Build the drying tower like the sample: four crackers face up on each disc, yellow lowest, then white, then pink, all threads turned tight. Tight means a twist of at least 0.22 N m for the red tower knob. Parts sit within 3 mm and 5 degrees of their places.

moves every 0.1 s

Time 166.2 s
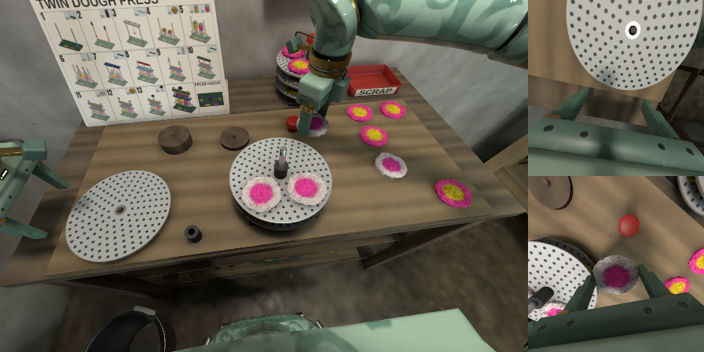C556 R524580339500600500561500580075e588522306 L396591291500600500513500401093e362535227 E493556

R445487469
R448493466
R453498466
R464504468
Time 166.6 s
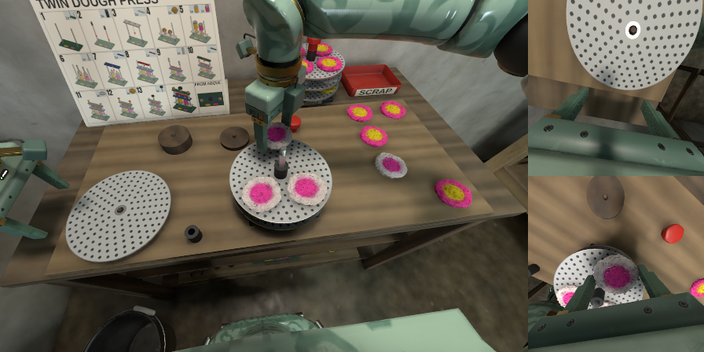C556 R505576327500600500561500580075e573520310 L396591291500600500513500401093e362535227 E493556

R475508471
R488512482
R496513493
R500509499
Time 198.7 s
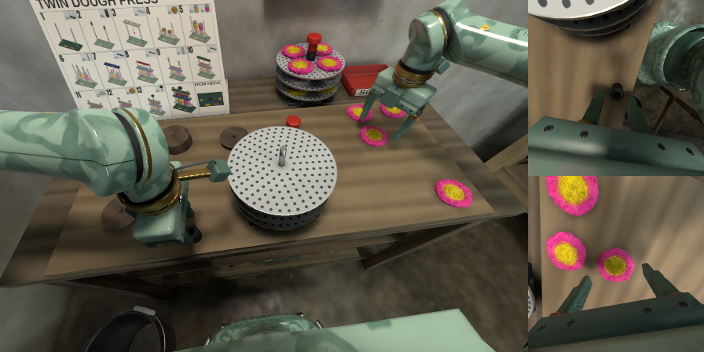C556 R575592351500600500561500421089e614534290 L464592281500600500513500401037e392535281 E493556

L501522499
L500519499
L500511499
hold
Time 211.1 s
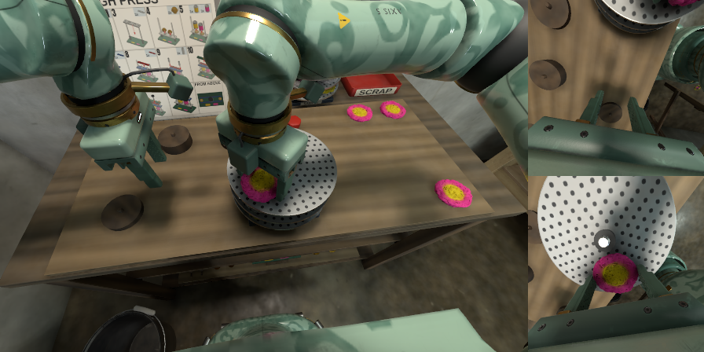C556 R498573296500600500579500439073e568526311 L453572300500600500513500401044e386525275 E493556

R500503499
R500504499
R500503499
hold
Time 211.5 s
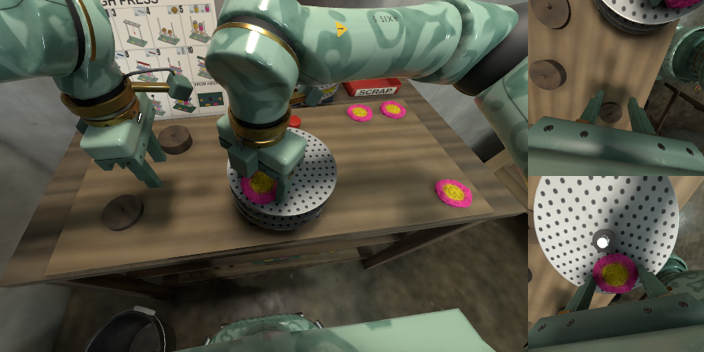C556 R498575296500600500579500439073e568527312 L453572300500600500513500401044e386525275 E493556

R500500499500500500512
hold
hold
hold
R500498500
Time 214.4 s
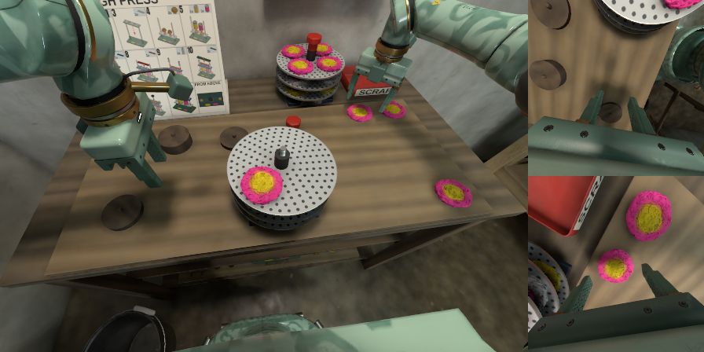C556 R572592376500600500579500439088e591533306 L453572300500600500513500401044e386525275 E493556

hold
hold
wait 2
R499509499500500500497
R499519499
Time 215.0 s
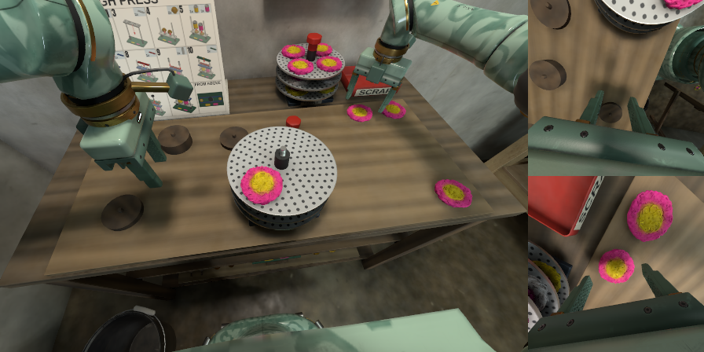C556 R572593376500600500579500439088e591533306 L453572300500600500513500401044e386525275 E493556

R499522499
R499517500
R500510500
hold
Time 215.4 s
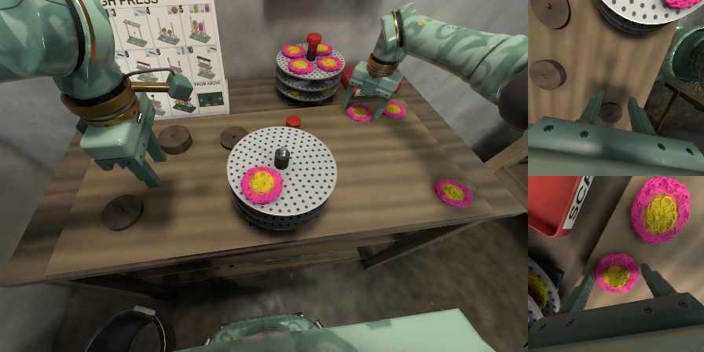C556 R571601376500600500579500439085e590537306 L453572300500600500513500401044e386525275 E493556

R500500499500500500497
hold
R500499499500500500497
hold
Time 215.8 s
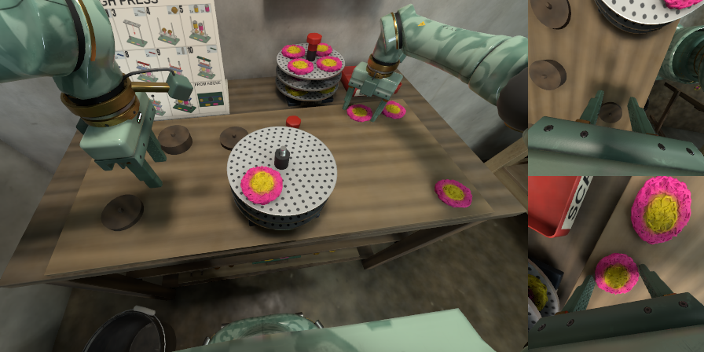C556 R571602376500600500579500439079e590538306 L453572300500600500513500401044e386525275 E493556

R500499500500500500497
hold
R500499499500500500497
hold
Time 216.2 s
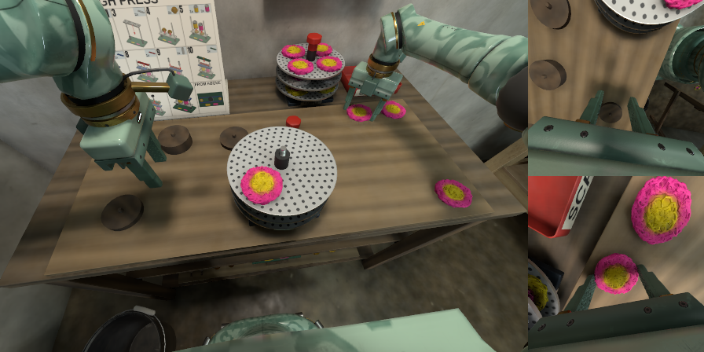C556 R571602376500600500579500439073e590537306 L453572300500600500513500401044e386525275 E493556

R500499500500500500497
R500499500
hold
hold
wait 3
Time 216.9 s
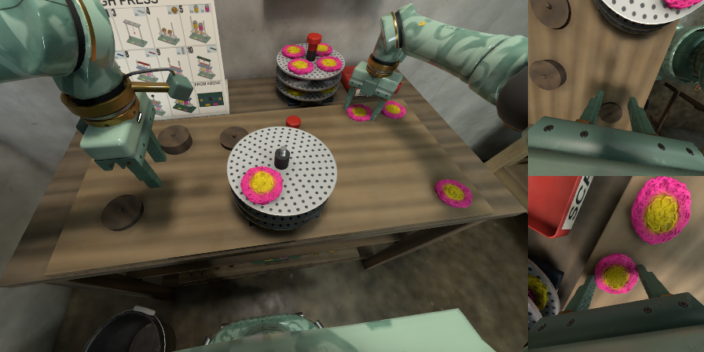C556 R571601376500600500579500439073e589537306 L453572300500600500513500401044e386525275 E493556

R500493499
R499486498500499500500
R491480493500495500500
R481477487500490500500
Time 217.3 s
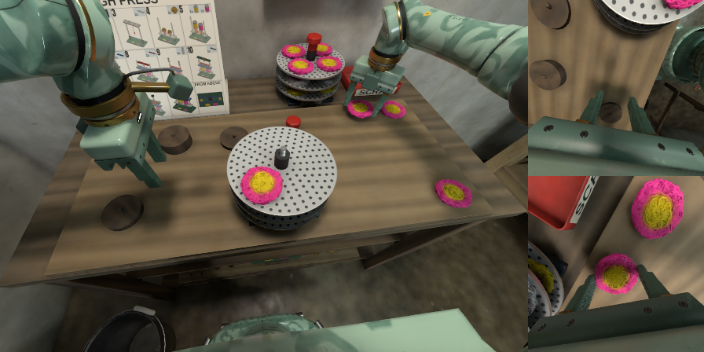C556 R569596374500600500582500443073e591535306 L453572300500600500513500401044e386525275 E493556

R470475481500485500500
R463474476500481500500
R458474471500476500500
R453474468500473500500
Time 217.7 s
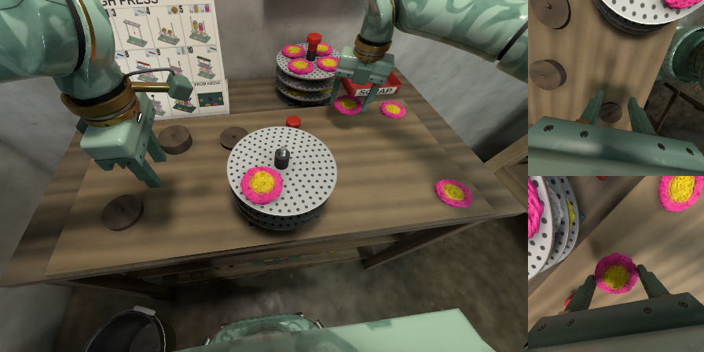C556 R553585364500600501595500470073e594528304 L453572300500600500513500401044e386525275 E493556

R450475466500471500500
R449476465499470500500
R449477464499468500500
R448479463499468500500
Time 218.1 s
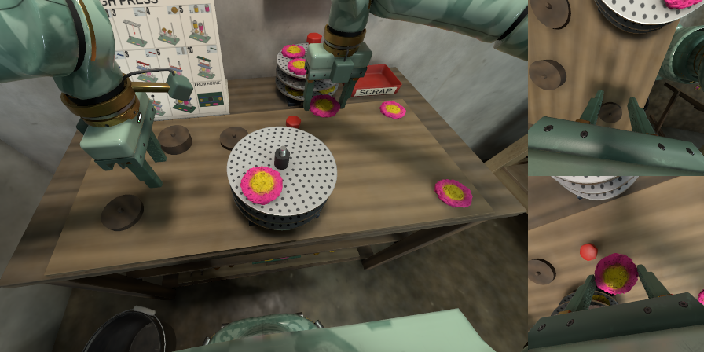C556 R535577351501600501600499507073e590522305 L453572300500600500513500401044e386525275 E493556

R448482462499468501500
R448484461499469501500
R450487460499470501500
R452489461500472500500
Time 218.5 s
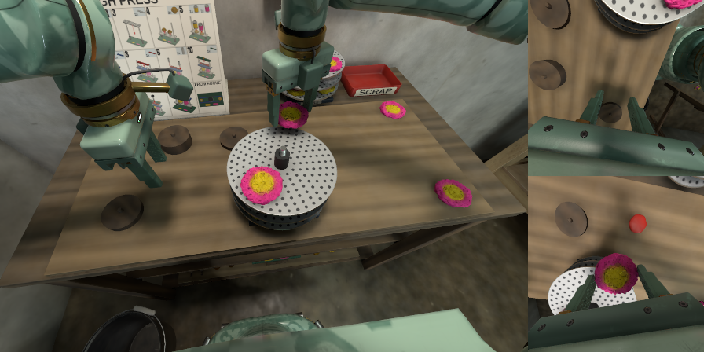C556 R511570334500600500584500554073e580517308 L453572300500600500513500401044e386525275 E493556

R458493463500475500500
R463496464500478500500
R473501468499482501500
R481505474499487501500
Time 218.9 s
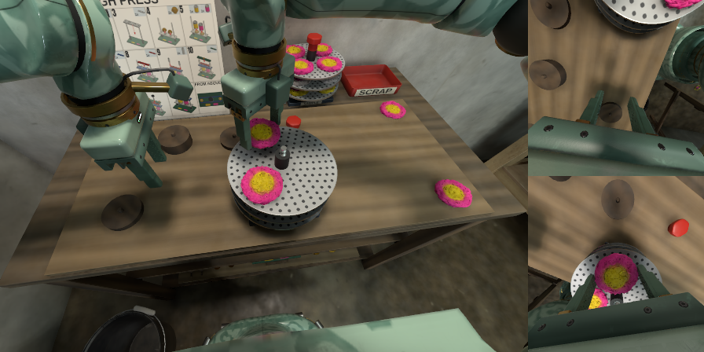C556 R497569320500600500564499577073e569514309 L453572300500600500513500401044e386525275 E493556

R490510485499493501500
R496513494
R500509499500500500500
R501503500
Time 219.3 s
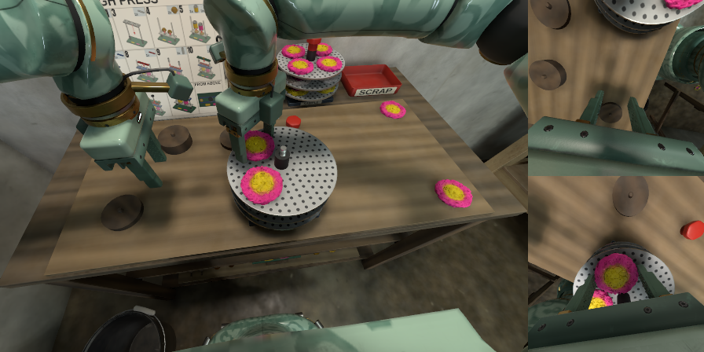C556 R495573317500600500561500579073e567517310 L453572300500600500513500401044e386525275 E493556

hold
hold
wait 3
R500502500
R500504500
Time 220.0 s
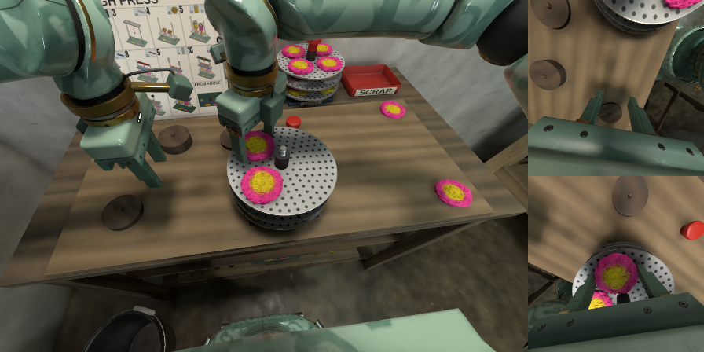C556 R495574317500600500561500579073e567517310 L453572300500600500513500401044e386525275 E493556

R500504500
R501503499
R501502499
R500501499500500500512
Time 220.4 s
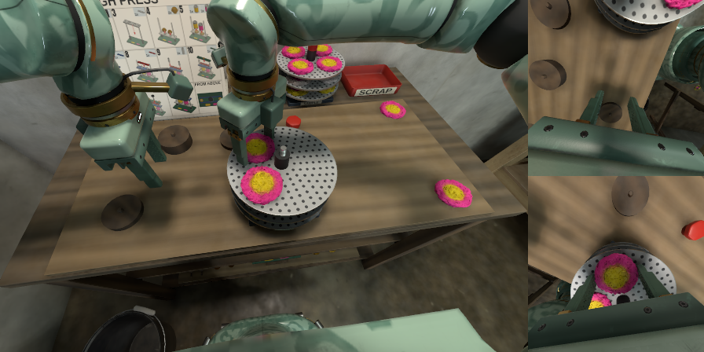C556 R495575317500600500561500579073e567518310 L453572300500600500513500401044e386525275 E493556

R500500500
hold
hold
R500498499
R500493499
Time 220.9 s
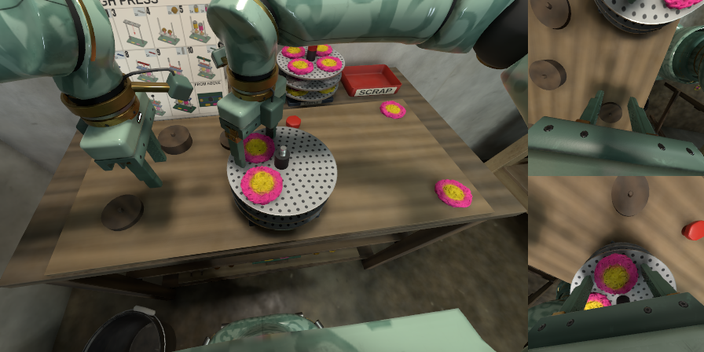C556 R495575318500600500561500579085e567518310 L453572300500600500513500401044e386525275 E493556

R502486499
R510479498500501500500
R521474496500502500500
R534473494500503500500
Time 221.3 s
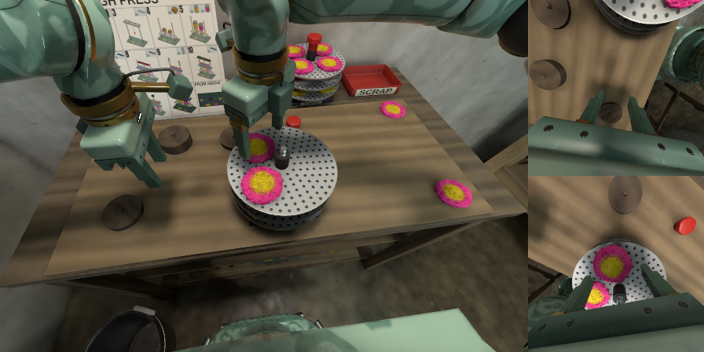C556 R498569317500600500562500579085e572513309 L453572300500600500513500401044e386525275 E493556

R544477492
R554485491500502500500
R561493491
R565501491
